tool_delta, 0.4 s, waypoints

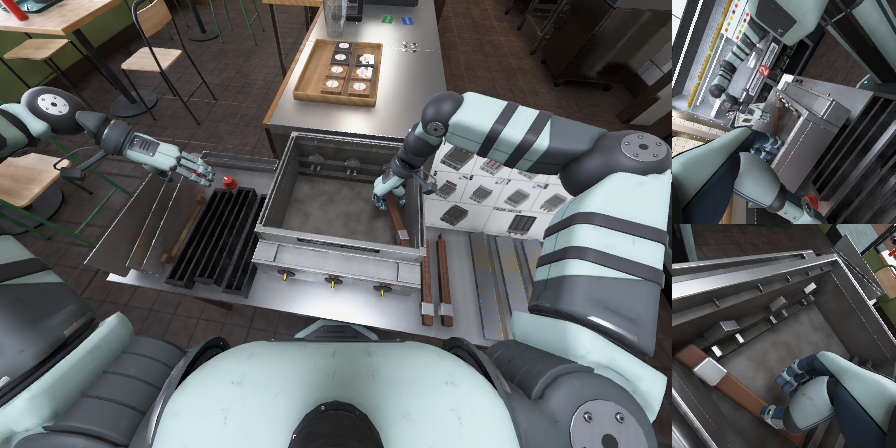R 153 503 348, 40 92 -5, -92 40 6, 30, tips 13 18 105, 18 61 106, 3 60 105, -10 60 102. L -334 392 335, 11 98 16, -98 9 16, 81, tips 13 10 103, 18 -89 104, 3 -89 105, -11 -90 102. Base. Head 0 60. Camera 1388, 0 87 49, 100 0 0

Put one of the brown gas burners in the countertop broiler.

R506520521548501484509t500495500i500504500m500504500r500505500 L500500500 B500500500
